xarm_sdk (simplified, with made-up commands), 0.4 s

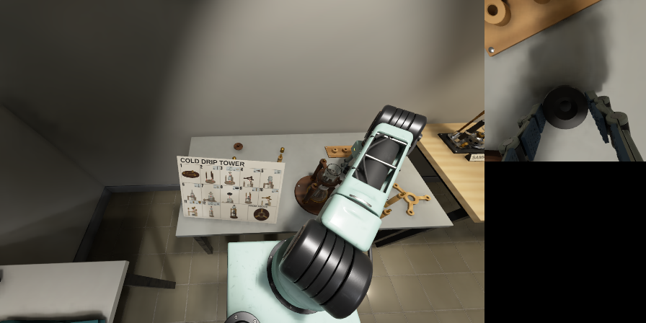R 500 -438 762, 0 0 -100, -18 -98 0, 58. Base. Camera -7 132 1575, 58 -2 -82, -4 -100 0
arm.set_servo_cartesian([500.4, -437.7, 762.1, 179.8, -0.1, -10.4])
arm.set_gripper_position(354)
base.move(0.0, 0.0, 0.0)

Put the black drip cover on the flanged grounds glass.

arm.set_servo_cartesian([477.4, -399.6, 838.0, 179.8, 0.0, -10.4])
arm.set_gripper_position(319)
base.move(0.0, 0.1, 0.0)
